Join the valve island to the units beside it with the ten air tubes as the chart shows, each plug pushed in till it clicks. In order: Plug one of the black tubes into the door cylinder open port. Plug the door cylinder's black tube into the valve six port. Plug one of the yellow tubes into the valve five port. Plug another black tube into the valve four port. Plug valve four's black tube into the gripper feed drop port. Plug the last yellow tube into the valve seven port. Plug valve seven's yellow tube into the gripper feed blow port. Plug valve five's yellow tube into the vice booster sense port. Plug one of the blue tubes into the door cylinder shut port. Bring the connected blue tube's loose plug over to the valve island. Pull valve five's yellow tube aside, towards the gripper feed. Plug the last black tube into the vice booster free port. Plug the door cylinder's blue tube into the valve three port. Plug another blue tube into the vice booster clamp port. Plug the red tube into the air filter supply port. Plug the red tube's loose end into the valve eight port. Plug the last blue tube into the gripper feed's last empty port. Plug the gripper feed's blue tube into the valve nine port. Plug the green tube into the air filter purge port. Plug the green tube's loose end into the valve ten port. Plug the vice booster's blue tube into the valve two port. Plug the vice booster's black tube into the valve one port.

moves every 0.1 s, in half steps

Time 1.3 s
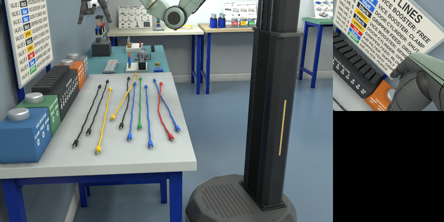C520 R418543663500600500403500477081t520487647i520621650m508553590r487548580e510541662

R500526500e498530500
R500512500e498516500
hold
hold
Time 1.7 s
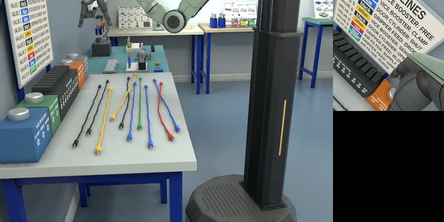C520 R418546663500600500403500477081t520487647i520621650m508553590r487548580e510545662

R500500500
hold
R500502498t500501500i499500500
R513506479t500504501i500496500
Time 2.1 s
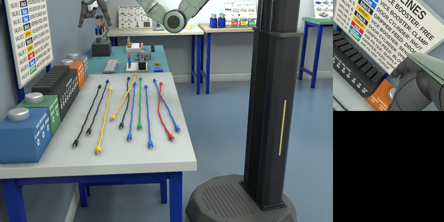C520 R418547662500600500403500477079t520488648i519620650m508553590r487548580e510545662

R528512453t500507501i500493500
R542518430496500499500t500510501i500491500
R549520417494500499500t500511501i500491500
R552524414494500499500t500511500i500490500
